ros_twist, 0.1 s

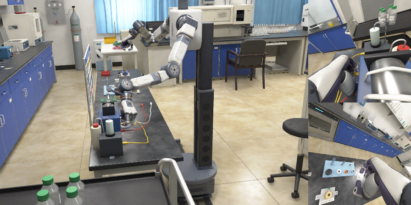R 432 -288 336, 1 0 -100, 84 -55 1, 12, tips 17 28 107, 18 66 108, 6 44 74, -10 40 66, -21 39 60. L 539 662 87, 30 13 -94, 38 -93 -1, 0, tips 9 -38 104, 19 -57 107, 7 -45 62, -10 -43 56, -22 -42 51. Base. Camera 589 2204 725, -14 -94 -32, -99 15 -3

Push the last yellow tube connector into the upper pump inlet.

right_twist: {linear: {x: 0.000, y: 0.000, z: 0.000}, angular: {x: 0.00, y: 0.00, z: 0.00}}
right_gripper: {position: 0.012}
right_thumb: {thumb_x: 0.000, thumb_y: 0.000, thumb_z: 0.000}
right_index: {index_x: 0.000, index_y: 0.000, index_z: 0.000}
right_middle: {middle_x: 0.000, middle_y: 0.000, middle_z: 0.000}
right_ring: {ring_x: 0.000, ring_y: 0.000, ring_z: 0.000}
right_little: {little_x: 0.000, little_y: 0.000, little_z: 0.000}
left_twist: {linear: {x: 0.004, y: 0.001, z: 0.002}, angular: {x: 0.00, y: 0.00, z: 0.00}}
left_gripper: {position: 0.000}
left_thumb: {thumb_x: 0.000, thumb_y: 0.000, thumb_z: 0.000}
left_index: {index_x: 0.000, index_y: 0.000, index_z: 0.000}
left_middle: {middle_x: 0.000, middle_y: 0.000, middle_z: 0.000}
left_ring: {ring_x: 0.000, ring_y: 0.000, ring_z: 0.000}
left_little: {little_x: 0.000, little_y: 0.000, little_z: 0.000}
cmd_vel: {linear: {x: 0.000, y: 0.000}, angular: {z: 0.00}}
